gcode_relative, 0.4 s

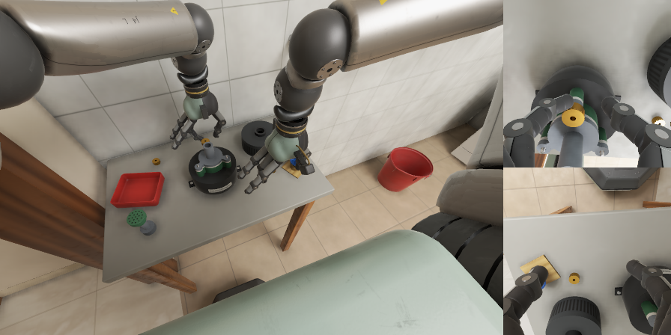R 382 -200 148, 0 -1 -100, -7 100 -1, 85, tips 0 -52 145, 23 102 129, 0 50 147, -23 102 129. L 600 -50 129, -2 0 -100, 5 -100 0, 29, tips 0 25 145, 23 -103 129, 0 -22 147, -23 -103 129. Base. Camera 128 -28 556, 57 -20 -80, -33 -94 0

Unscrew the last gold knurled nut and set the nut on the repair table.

T1 G91 G1 X-1.9 Y0.7 Z0.9 A0.0 B-0.1 C0.0 S84.9
T2 G91 G1 X-29.8 Y30.2 Z1.6 A0.0 B0.0 C0.0 S27.8
T2 M100 (thumb) 0.0 1.2 0.4
T2 M100 (middle) 0.0 0.9 -0.3
M100 (base) -0.2 0.3 0.0
